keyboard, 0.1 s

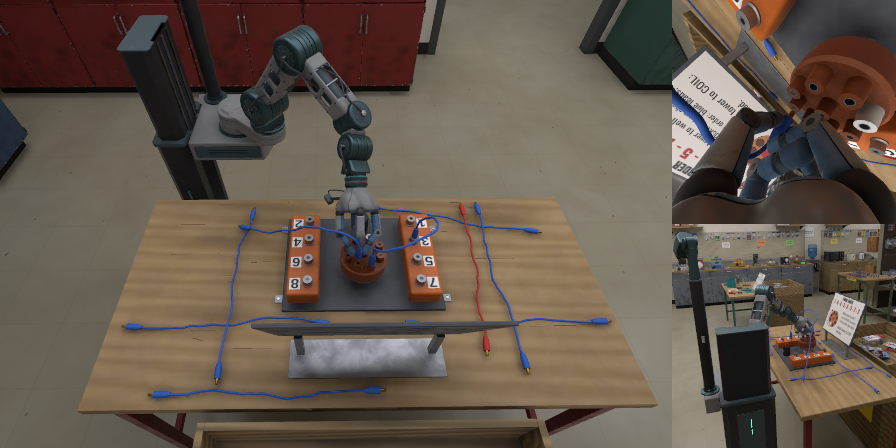R 60 816 566, 4 65 -76, 99 4 9, 9, tips 0 -14 159, -15 0 130, 0 14 157, 23 0 97. Base. Camera 990, 0 78 62, 100 0 0

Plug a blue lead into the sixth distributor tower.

> x9
